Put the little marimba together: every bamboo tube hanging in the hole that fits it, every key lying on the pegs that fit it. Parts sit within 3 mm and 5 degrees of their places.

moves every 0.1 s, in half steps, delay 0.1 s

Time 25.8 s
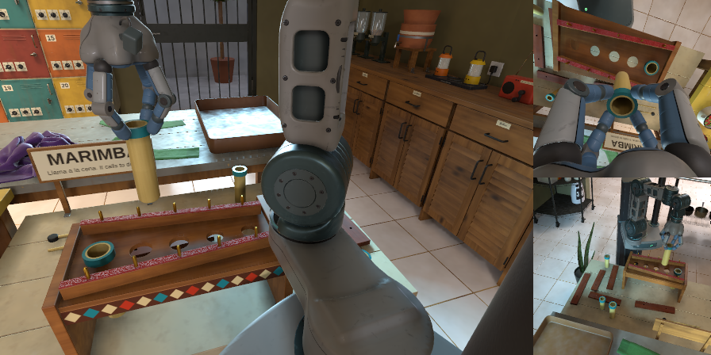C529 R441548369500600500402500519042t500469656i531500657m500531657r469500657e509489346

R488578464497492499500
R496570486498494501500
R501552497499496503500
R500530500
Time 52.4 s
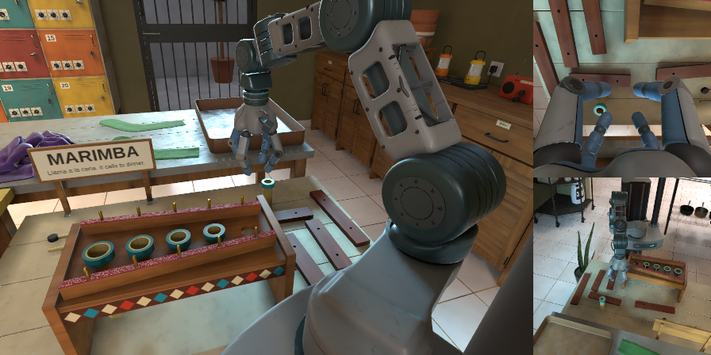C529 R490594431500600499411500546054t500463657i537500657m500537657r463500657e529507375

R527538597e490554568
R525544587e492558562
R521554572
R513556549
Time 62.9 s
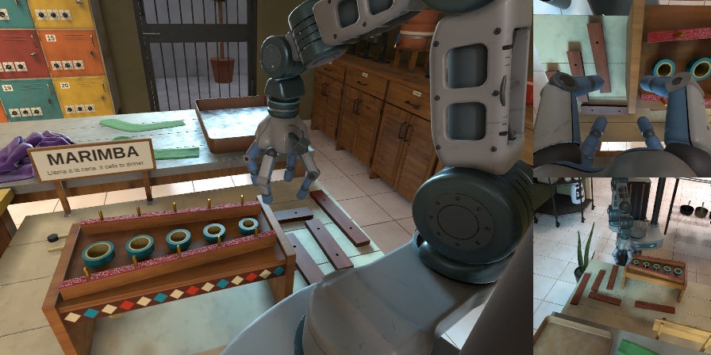C529 R505589394499600500411499545083t500449658i550500657m500551657r449500657e548493345

R564552570502498499500
R566550569
R564552570
R562552571
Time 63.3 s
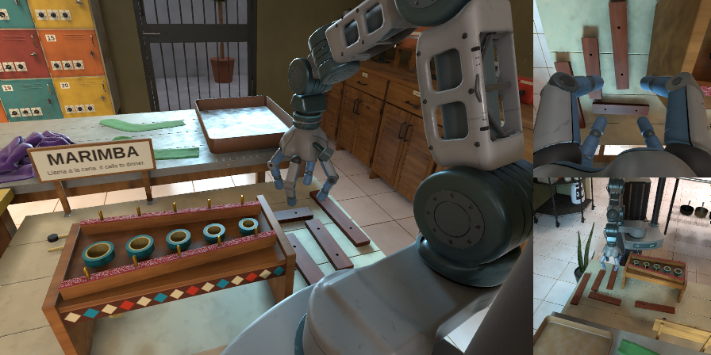C529 R519600409499600500410499543083t500449658i550500657m500551657r449500657e548497355

R564552570502498499500
R564552570e514542557
R564552570e518546556
R564550570e519546557
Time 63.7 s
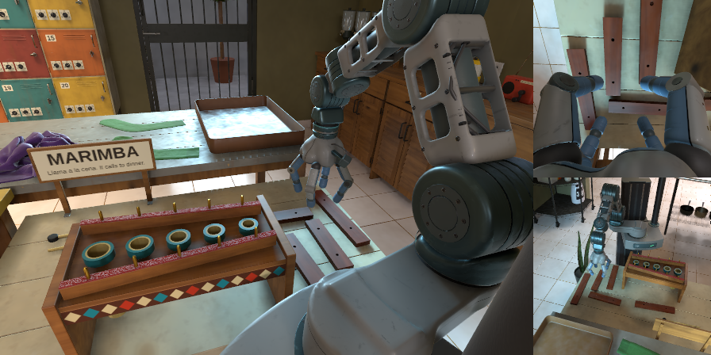C529 R532611423499600500409499542083t500449658i550500657m500551657r449500657e550504367

R562550571502498499500e518546560
R561552569e519552559
R556552563e520554555
R549550553
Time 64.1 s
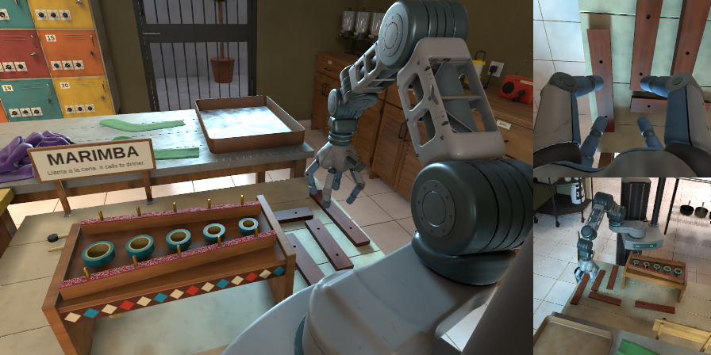C529 R545622438499600500409499541083t500449658i550500657m500551657r449500657e554514380

R531546535
R513540519
R502522505
R498508501
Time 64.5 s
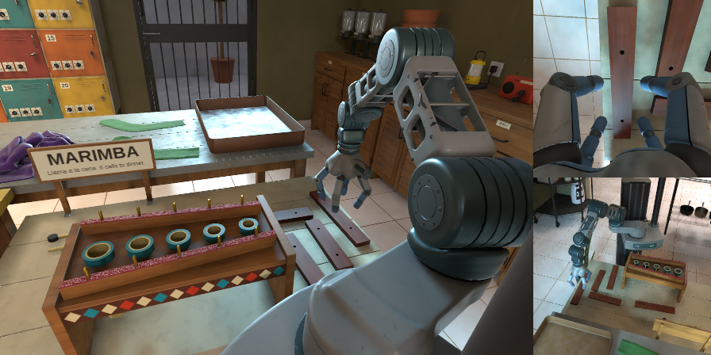C529 R553632445499600500409499541083t500449658i550500657m500551657r449500657e557523388

hold
R499500498499500498500
R500498500
hold
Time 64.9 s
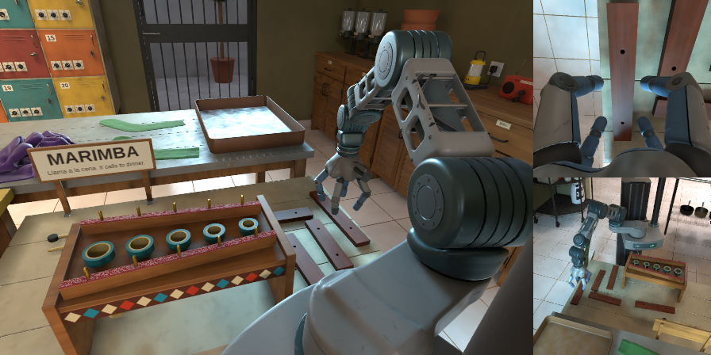C529 R553633445500600500409500542083t500449658i550500657m500551657r449500657e556523388

hold
R500526500
R498550501
R498552501
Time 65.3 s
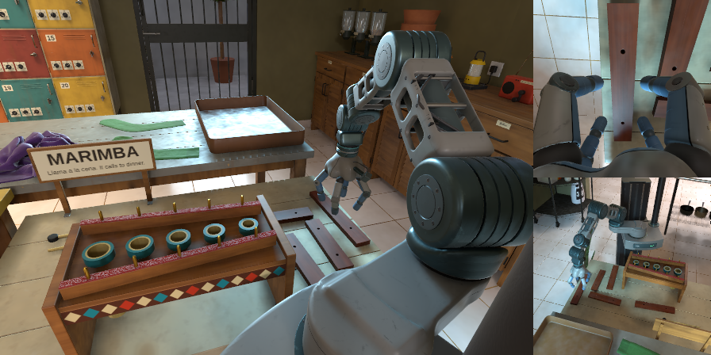C529 R552634445500600500409500541083t500449658i550500657m500551657r449500657e556524389

R500538500
R499524498
R500516500
hold
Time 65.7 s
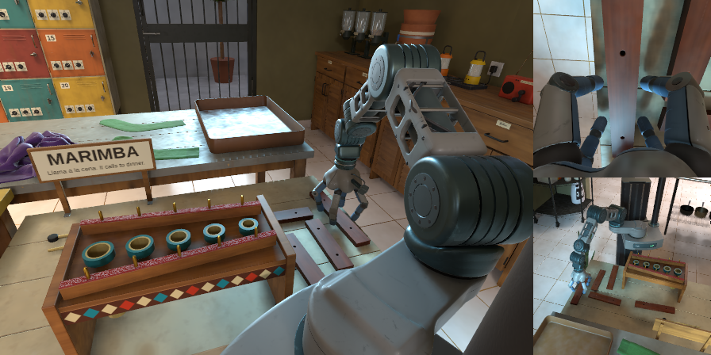C529 R552643445500600500409500541083t500449658i550500657m500551657r449500657e555529392

hold
hold
Rt500512500i489500500m500489500r512500500
hold
Rt500508500i493500500m500493500r507500500
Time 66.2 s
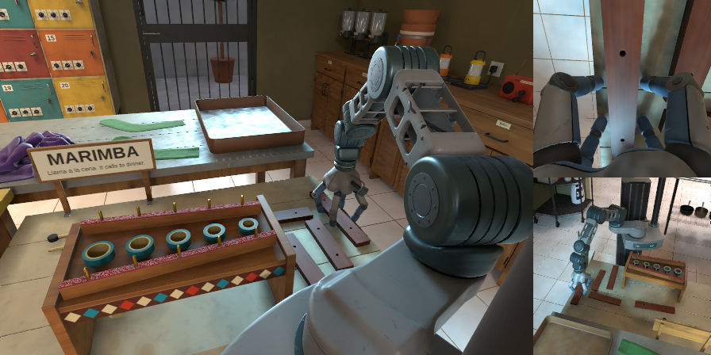C529 R552644446500600500409500542080t500451658i549500657m500550657r451500658e555530392

Rt500502499i495500499m500495499r505500499
Rt500506497i488500496m500488496r512500496
Rt500510496i482500494m500483494r517500494
R500490500i483500495m500484495
R500470500i485500496m500485496
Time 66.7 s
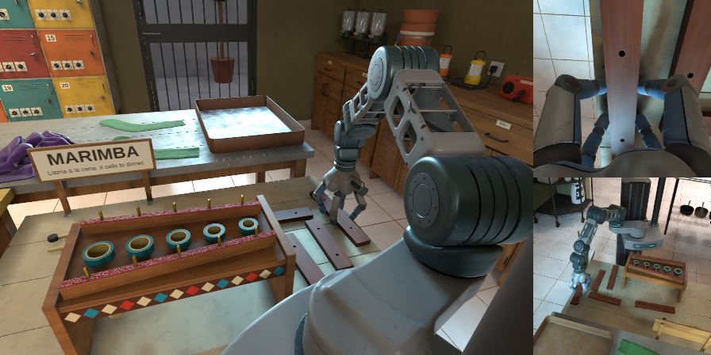C529 R552644446500600500409500541065t500458657i542500657m500542657r459500657e555530392

R500444500
R499422498e505458467
R498404501
R500390500
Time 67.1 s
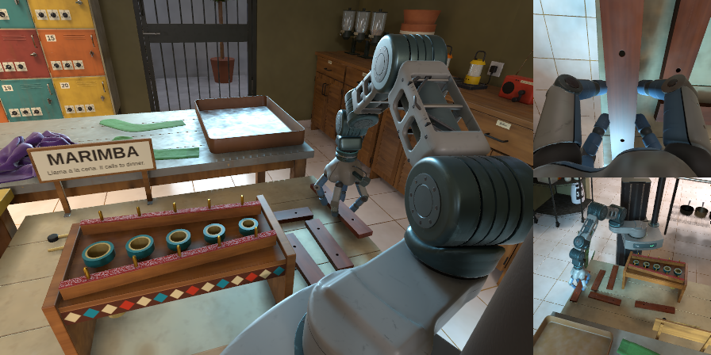C529 R552634445500600500409500541064t500459656i542500657m500542657r459500657e556524389

R495384498
R490384493
R478388484
R462396473498502501500
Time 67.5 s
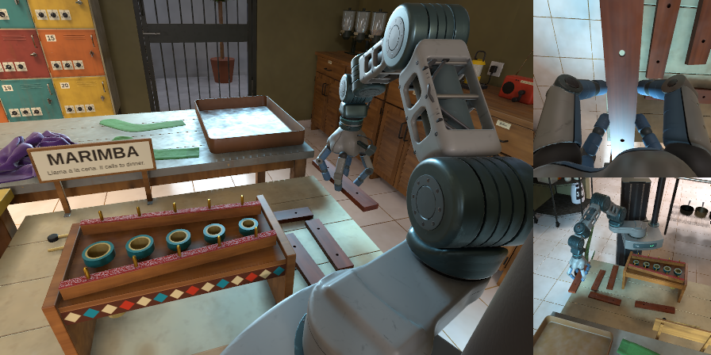C529 R551611445500600501409500541064t500459656i542500657m500542657r459500657e556512381

R444408461e486460447
R430426450
R420446441
R409466437500500500500
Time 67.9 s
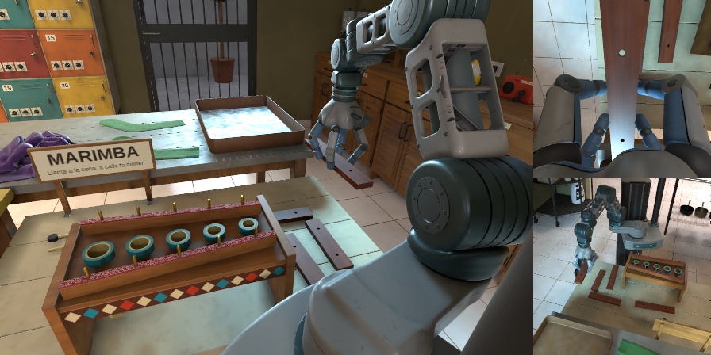C529 R541592438500600500409500542064t500459656i542500657m500542657r459500657e553503370

R404480435
R405488433
R405490433498502501500
R403492433
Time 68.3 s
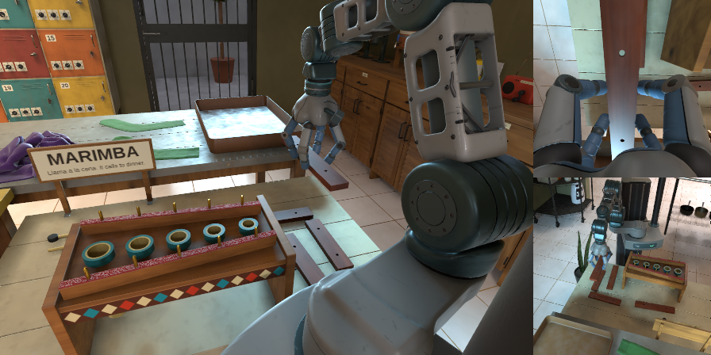C529 R522586424500600501410500543064t500459656i542500657m500542657r459500657e547497361

R405492433
R405492433
R405492433e474500485
R405492433
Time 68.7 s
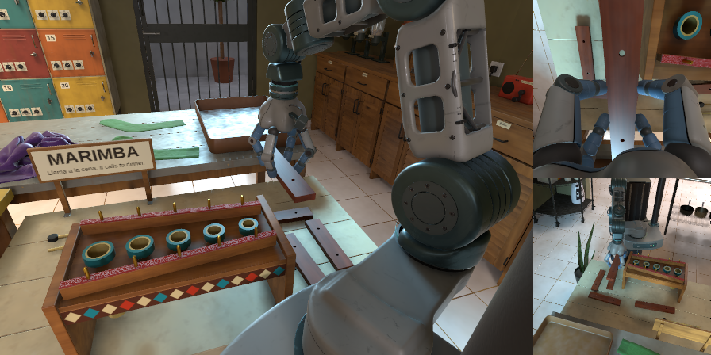C529 R502585411500600501410500544064t500459656i542500657m500542657r459500657e542494355

R407492432
R403492433
R403492433498502501500
R406492434
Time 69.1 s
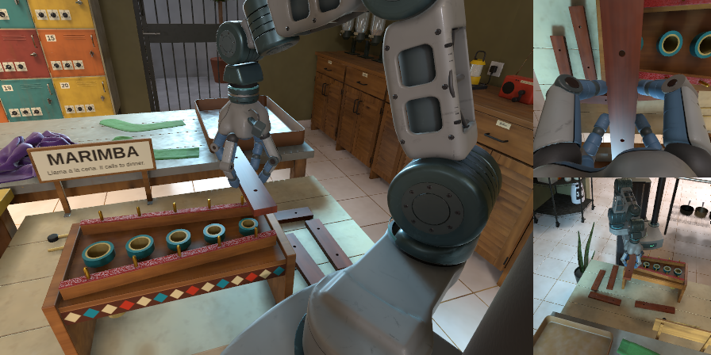C529 R482583397500600500410500544064t500459656i542500657m500542657r459500657e535494353

R406492434
R405492433
R405492433e445512498
R405492433501500502500e439516496
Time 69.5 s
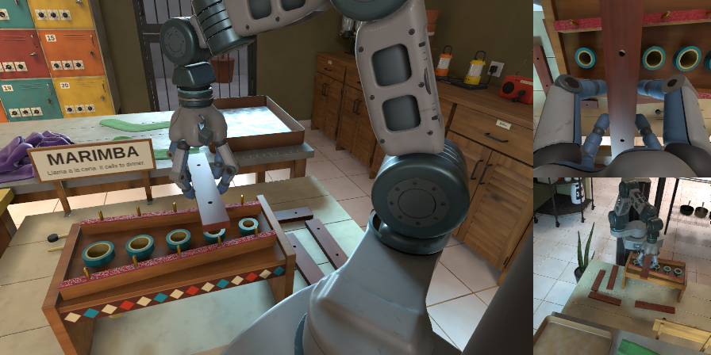C529 R462582383500600500411500545064t500459656i542500657m500542657r459500657e524495353

R407492434i484499496r515499496
R405494433
R405496433500502500500t500508498i484499495r515499495
R406500434i485499495r515499495
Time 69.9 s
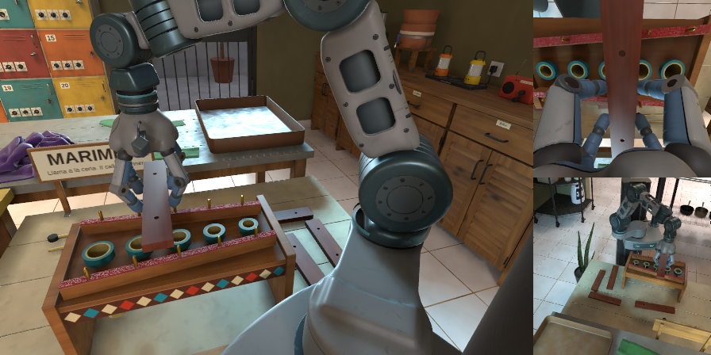C529 R443580369500600500411500545064t500459656i542500657m500542657r459500657e511498352

R413508440i485499495r515499495
R425520450i485499495r515499495
R449528463i485499496r515499496
R477530482i485499496r515499496e478518494
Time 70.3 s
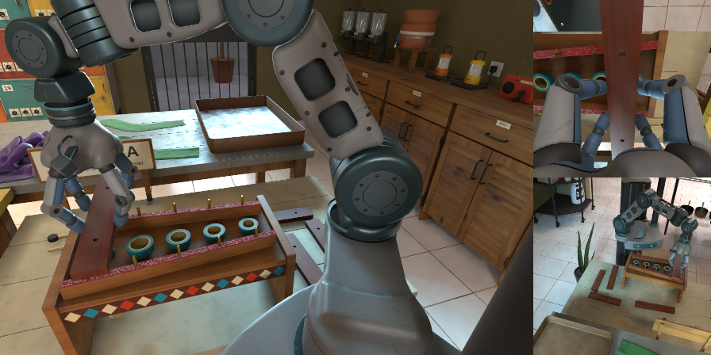C529 R425582357501600501411500546064t500459656i542500656m500542657r459500657e495502351

R493524494i485499496r515499496e497516497
Ri485499495r515499495e500506500
Ri485499495r515499495
Ri485499495r515499495
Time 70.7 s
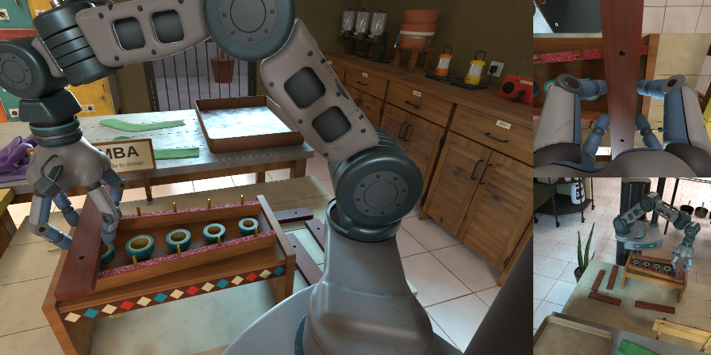C529 R421587354500600501411500546064t500459656i542500656m500542657r459500657e491505350

Ri485499496r515498496
R503500501i485498496r515498496
R500506500i485498496r515498496
R500510500i484498496r515498496
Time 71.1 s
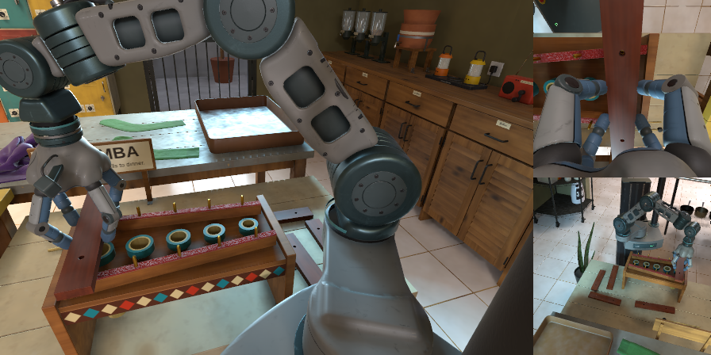C529 R421587354500600500411500546064t500459656i542500656m500542657r459500657e491505350

R500514500i484498496r515498496
R502516499i484498495r515498495
R502516499i484498495r515498495
R500516500i484498495r515498495
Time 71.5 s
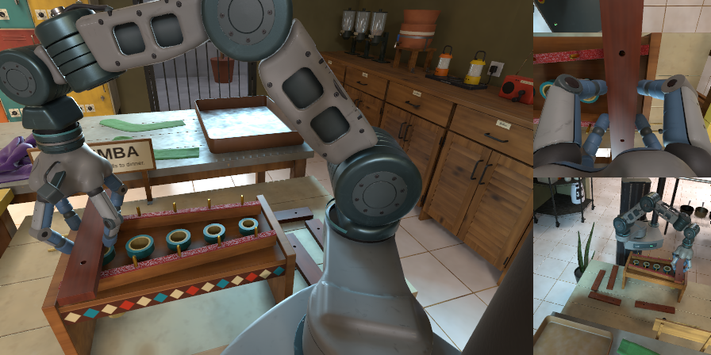C529 R421590354500600500411500546064t500459656i542500657m500542657r459500657e491505350

R501516502i484498495r515498495
R501514502i484498495r515498495
R500510500i484498495r515498495
R500506500i484498496r515498496
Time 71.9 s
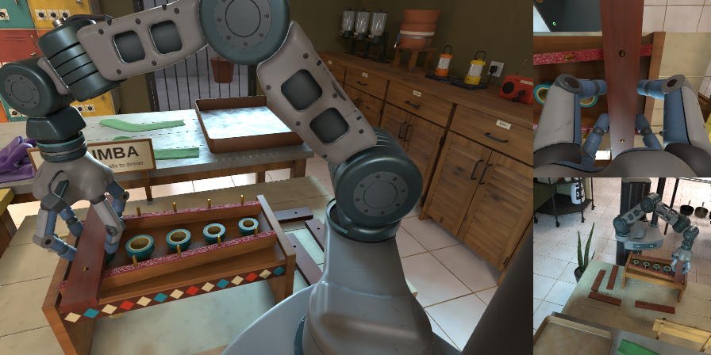C529 R421594354500600500411500546064t500459656i542500657m500542657r459500656e490506350

Ri484498496r515498496
Ri485498496r515498496
Ri485498495r515498495
Ri485498495r515498495
Ri484498495r515498495
R500502500t500504499i492499498m500492498r508499498
Rt500499500i500500501m500500501r500500501
Rt500498500i502500500m500502500r498500500
Rt500496500i504500500m500504500r496500500
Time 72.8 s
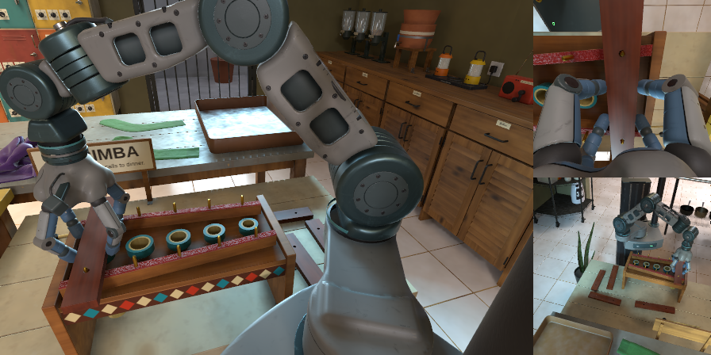C529 R421594354500600500411500546066t500457656i543500657m500543657r458500657e490506350

Rt500493501i507500500m500507500r493500500
Rt500492501i508500500m500508500r492500500
Rt500495500i506500500m500505500
Rt500498500i503500500r497500500
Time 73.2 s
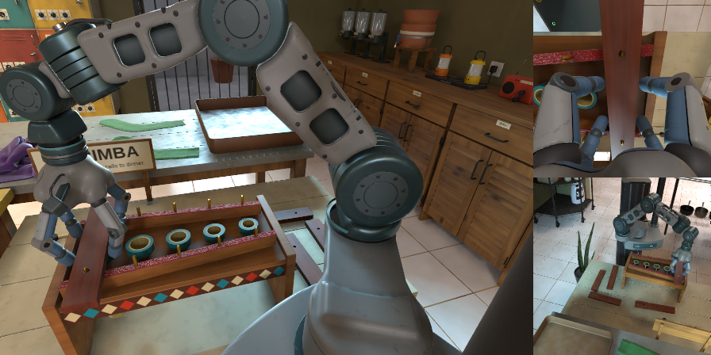C529 R421595354500600500411500546081t500450657i549500657m500550657r451500657e490507350

R500492500
R500478500500502500500i500500501
R502462504500506500500
R503452512500512500500
